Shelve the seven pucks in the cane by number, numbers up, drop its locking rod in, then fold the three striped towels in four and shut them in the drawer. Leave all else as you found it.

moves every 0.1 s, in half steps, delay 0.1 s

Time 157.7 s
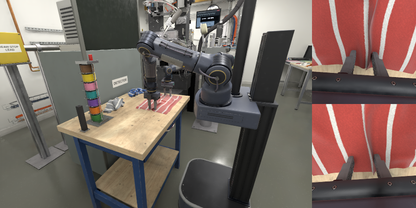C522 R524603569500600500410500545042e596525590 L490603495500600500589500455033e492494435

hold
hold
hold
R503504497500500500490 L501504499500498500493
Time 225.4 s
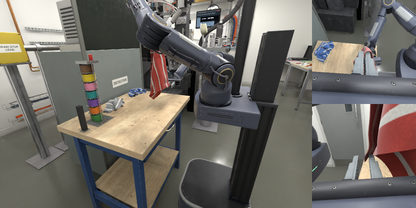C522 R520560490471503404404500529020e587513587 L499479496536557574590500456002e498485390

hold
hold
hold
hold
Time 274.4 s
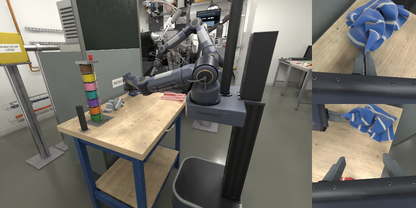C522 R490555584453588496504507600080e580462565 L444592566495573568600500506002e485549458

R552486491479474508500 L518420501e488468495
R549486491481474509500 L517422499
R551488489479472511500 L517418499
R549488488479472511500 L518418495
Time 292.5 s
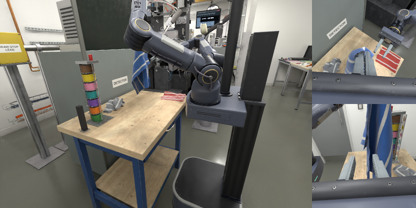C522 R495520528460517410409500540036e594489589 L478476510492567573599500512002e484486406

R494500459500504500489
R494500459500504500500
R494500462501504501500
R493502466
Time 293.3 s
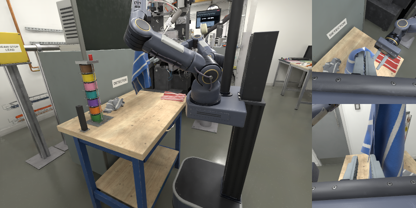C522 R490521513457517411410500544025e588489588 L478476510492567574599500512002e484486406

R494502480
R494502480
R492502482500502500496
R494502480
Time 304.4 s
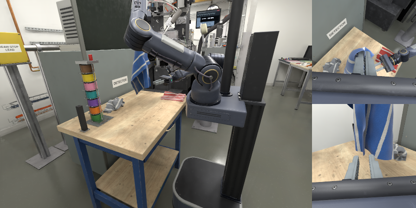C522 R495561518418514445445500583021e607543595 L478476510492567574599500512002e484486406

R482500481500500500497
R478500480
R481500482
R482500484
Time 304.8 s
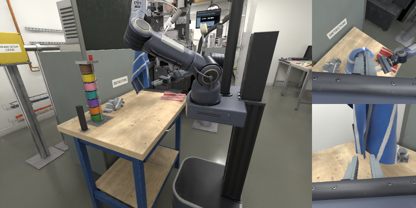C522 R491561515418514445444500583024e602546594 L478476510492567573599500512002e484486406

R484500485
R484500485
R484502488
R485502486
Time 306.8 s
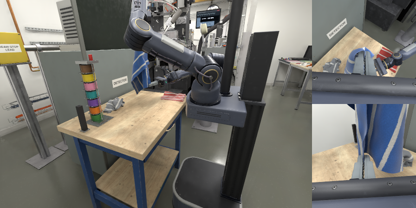C522 R484562510418514445445500583002e592550593 L478476510492567574599500512002e484486406

hold
B499502500
B493510500
B483522500
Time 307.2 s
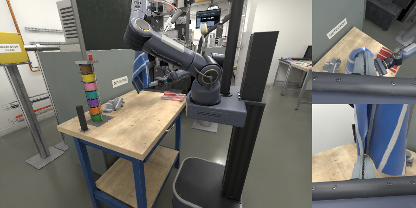C522 R484562509418514445445500583002e592550592 L478476509492567573599500512002e484486406

B476530499
R504496490501500501500 B476531499
B481525500
B491513500
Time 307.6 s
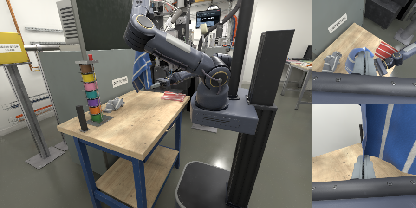C522 R488562492417514445445499583002e596550575 L482476491492567574599500512002e487486388

hold
hold
hold
L505496494501500501500
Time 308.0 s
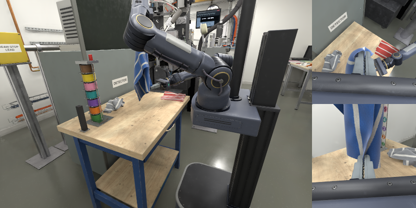C522 R488562492417514445445500583002e596550574 L481476492492567573599499511002e487486388

hold
hold
hold
hold
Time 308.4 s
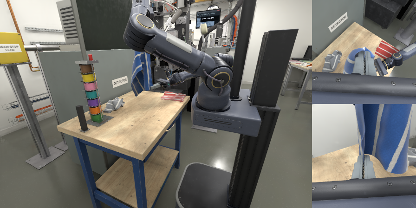C522 R488562492417514445445500583002e596550574 L481476492491567574599500512002e487486387

R509490505501496493500 L504506490497488497500
R516482512502492486500 L508514483494474492500
R518478513502490483500 L509516478493468490500
R518480513502488483500 L506516479493468490500
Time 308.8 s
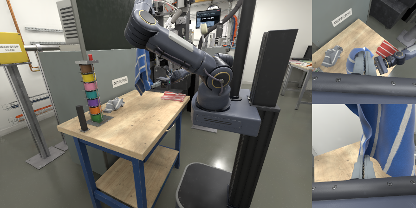C522 R490560493421520442442503581002e596540577 L482478489485569570597497524002e489484385

R516480515502488483500 L505518480491470489500e518478489
R518480513502490483500 L508518480491470489500e517480494
R518478513502490483500 L508516480493468490500e518476492
R518478513503490481500 L506516479493468490500
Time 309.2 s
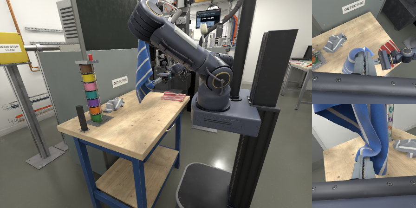C522 R494556497429531437436510576002e595513577 L483482485475575561588492547002e493478382

R518480513502488483500 L506516479494470489500
R518480513502488483500 L506518479494468489500
R519478515502490483500 L508518480493468490500
R519478515502490483500 L508516480491470489500
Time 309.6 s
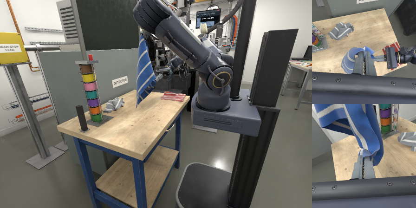C522 R498551501440542432432518571002e594485568 L484487481467581549572488569002e499471380

R520480513505490486500 L508516480495472485500e510488501
R519482512508492491500 L506514481502474483500e504500496
R517482511511494494500 L505514480505474480500e502504489
R517482511514494497500 L506512481506476479500
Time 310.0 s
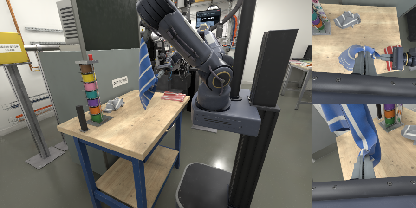C522 R501547504447549431430521568002e594475562 L485490477468585542556482581002e501469380

R517482511514492497500 L506512481508476477500
R517484511513492498500 L506514481508476477500
R519482509513494498500 L505514483508476477500
R520482510513494498500 L505514483508476477500
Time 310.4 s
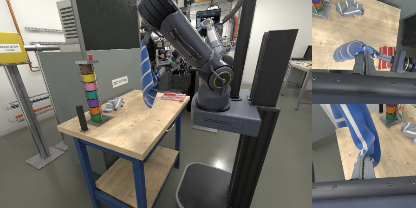C522 R504544506452557434427515566002e597467555 L486493473475588541537469588002e502470377

R520482510514492497500 L506514481509476478500
R520484510514492497500 L506514481509476478500e499514477
R520482510513494498500 L506514481508476477500
R519482512513494498500 L506514481508476477500
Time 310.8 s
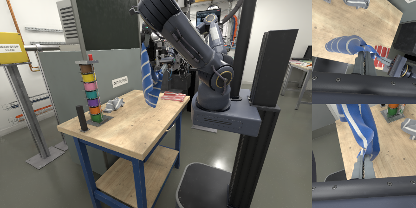C522 R509540509456565438424510564002e600460549 L487497470482589543514459590002e503472372

R519482512513494498500 L506512481508476477500
R520482510513492498500 L506514481508476477500
R520482510514492497500 L506514481508478477500
R520482510514494497500 L505514480508478477500
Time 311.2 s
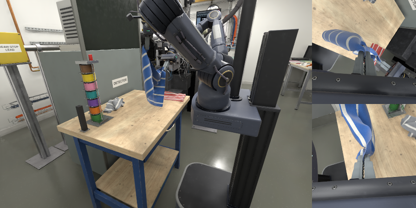C522 R513536512461572443421505561002e604455542 L488500465491589546487454588002e504474366

R520482510513494498500 L506514479506476479500e503516476
R520482510511494497500 L506516479505476477500e505514477
R520482510513494495500 L506516479502478477500e506508481
R520480510513492495500 L506516479499478475500
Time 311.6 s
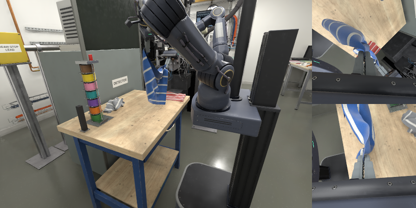C522 R517533514465578448419502558002e607452538 L488504461497588548467454582002e505477361

R522478512511492494500 L508516477499478475500
R522480512511494494500 L508518477499476475500
R522480512511494494500 L507518474498478476500
R522480512511494494500 L507516474498478476500
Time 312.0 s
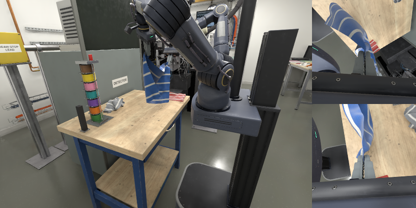C522 R521528517471584453416501554002e609449533 L489508457506588547445463575002e507478357

R522478512511494494500 L507516474499478475500e508512480
R522480509510494495500 L508518477499478475500e508514480
R522478509511494494500 L506518476499476475500e510512480
R522478512511494494500 L509518476498476476500e513510480
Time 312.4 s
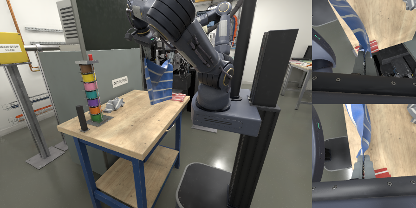C522 R525524519476588459414500550002e612448529 L490512451514587548427476565002e510480353

R522478512513494495500 L509516476498478476500
R522480512511494494500 L506516476499480475500
R522480512511494494500 L506518476499478475500
R520482510510494495500 L508518477499478477500
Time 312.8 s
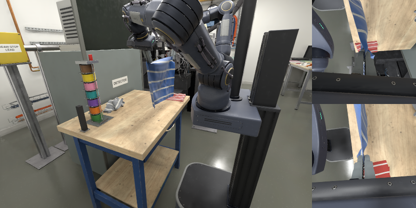C522 R530519522482592466412500547002e614446526 L492516446522584550415492551002e513482349

R514488505 L506510484499486486500
R506494503503498500500
R503498503
hold
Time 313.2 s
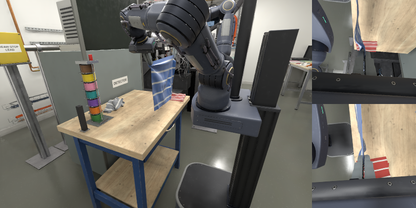C522 R531517523484594470410499545002e616446524 L492518444526581552410500544002e515483346

L501498499
hold
hold
hold
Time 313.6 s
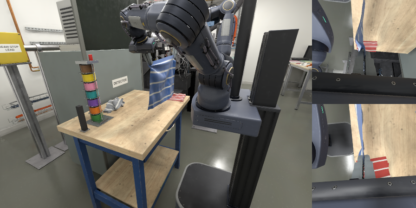C522 R532517523484594470410499544002e616446524 L492518444526581552410500544002e515483346

hold
hold
hold
hold
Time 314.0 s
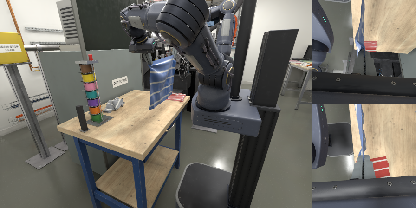C522 R531517523484594470410499544002e616446524 L492518444526581552410500544002e515483346

hold
hold
hold
hold
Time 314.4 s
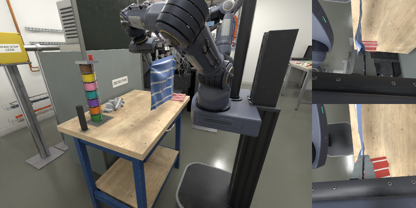C522 R531517523484594470410499544002e616446524 L492518444526581552410500544002e515483346

hold
hold
hold
hold
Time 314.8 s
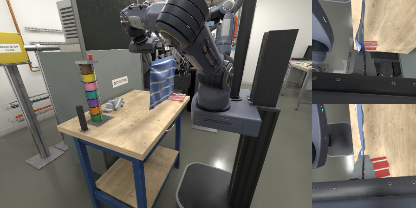C522 R531517523484594470410499544002e616446524 L492518444526581552410500544002e515483346

hold
hold
hold
hold
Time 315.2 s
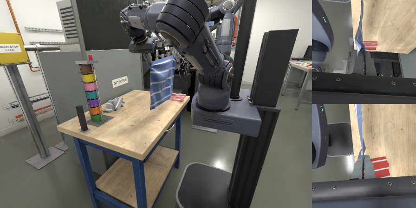C522 R531517523484594470410499544002e616446524 L492518444526581552410500544002e515483346

hold
hold
hold
hold
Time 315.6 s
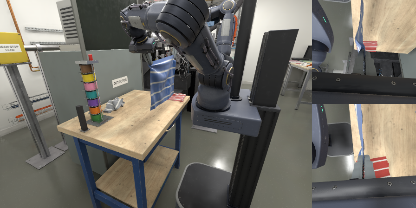C522 R531517523484594470410499544002e616446524 L492518444526581552410500544002e515483346

hold
hold
hold
hold
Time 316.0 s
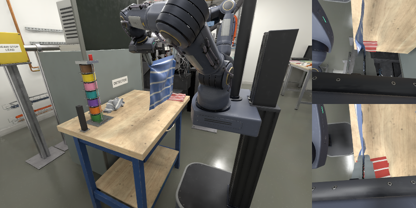C522 R531517523484594470410499544002e616446524 L492518444526581552410500544002e515483346

R524504495503500497500 L518502486508502497500
R543508488506500497500 L537506474519502491500e522552452
R553508481508500497500 L547508467525500488500e531566442
R552508482507500495500 L544508470524500489500e535564448
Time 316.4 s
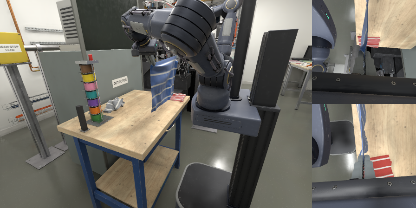C522 R538519520486595473410499544002e620444516 L499519440530573562410500544002e519492337

R549512485507500495500 L541510473522500491500e535568453
R548516487506500497500 L540514474519500491500e538564459
R546520485 L541520473511502494500e540550466
R545524484 L541524476506502497500e538540473
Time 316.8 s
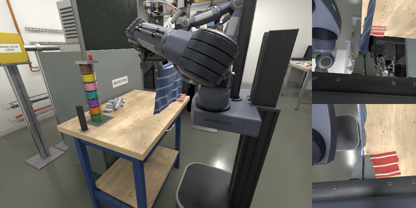C522 R548522516488597477410500544002e626443506 L508522434535560572410500544002e527506328

R543528485 L539528479504500498500e540536477
R542528487 L536526479503500500500e542532478
R527516492 L522516485e526514489
Le510502495
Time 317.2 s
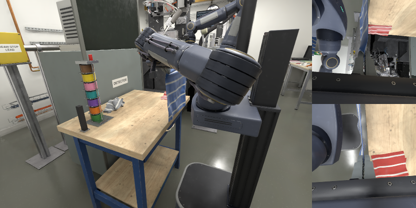C522 R555527512488596477410500544002e630444500 L515527431536557574410500544002e534512325

R503502506
hold
L499500499499500501500
hold
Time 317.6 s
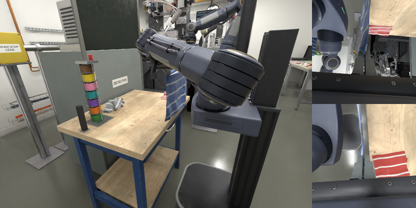C522 R555527512488596476410500544002e631444499 L515527431536557573410500544002e535512324

hold
hold
hold
hold
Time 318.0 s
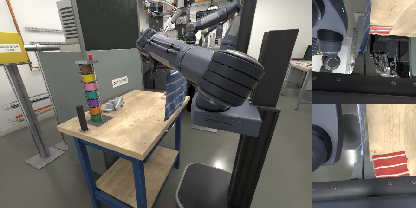C522 R555527512488597477410500544002e631444499 L515527431536557574410500544002e535512324

hold
hold
hold
hold
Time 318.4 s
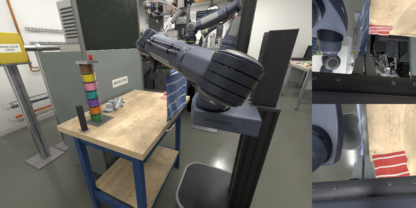C522 R555527512488597477410500544002e631444499 L515527431536557574410500544002e535512324

hold
hold
hold
hold
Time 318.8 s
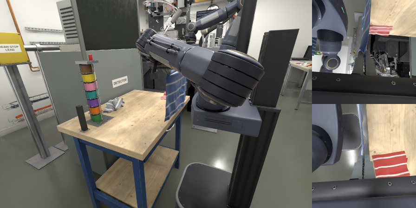C522 R555527512488597477410500544002e631444499 L515527431536557574410500544002e535512324

hold
hold
hold
hold
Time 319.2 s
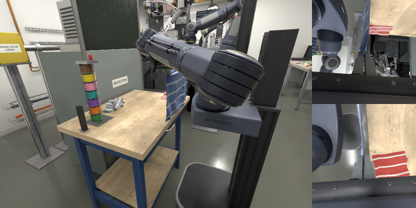C522 R555527512488597477410500544002e631444499 L515527431536557574410500544002e535512324

hold
hold
hold
hold
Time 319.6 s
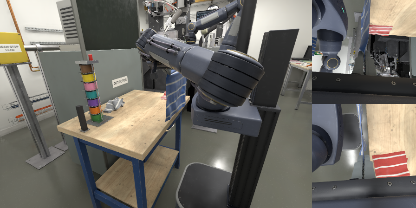C522 R555527512488597477410500544002e631444499 L515527431536557574410500544002e535512324

hold
hold
hold
hold
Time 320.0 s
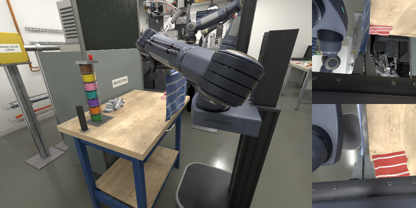C522 R555527512488597477410500544002e631444499 L515527431536557574410500544002e535512324

hold
R497526506501500499500 L496528499496500502500
R496554507504500498500 L492556500493500505500
R493566507504500498500 L489564503492502506500
R492566509506500497500 L489564503492502506500e487512502
